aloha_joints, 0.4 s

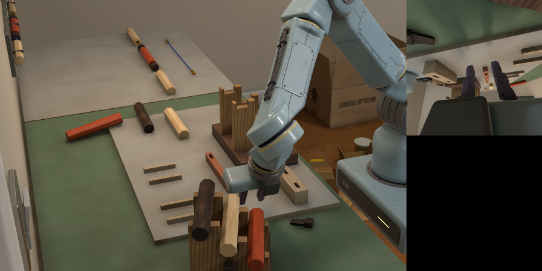R joints -8 36 31 101 -64 82 -56, 506 172 65, 1 -41 -91, 100 1 0, 29. Torso joints 441. Camera 906 1202 751, -24 -86 -45, -96 29 -4
[-0.139, 0.625, 0.542, 1.762, -1.115, 1.438, -0.972, 0.40, 0.441]

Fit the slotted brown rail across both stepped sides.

[-0.027, 0.588, 0.549, 1.834, -1.123, 1.369, -1.002, 0.40, 0.441]
